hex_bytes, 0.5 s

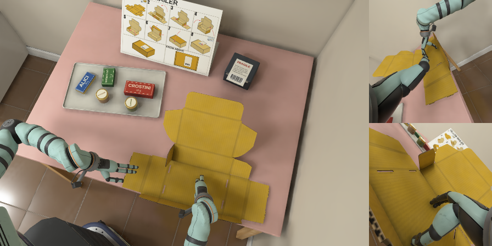R 54 1286 241, 1 100 2, 1 -2 100, 78, tips 14 -5 103, 18 85 105, 3 86 105. L -264 1189 293, -4 100 0, -100 -3 -9, 33, tips 57 -79 48, 22 -121 81, 4 -128 87. Base. Camera 2080, 0 93 38, 100 0 0

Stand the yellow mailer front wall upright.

7ED8135418008008000007DC7A880A8018367ED8008568017F97F0805800800800985800800800800800800800800800800800800
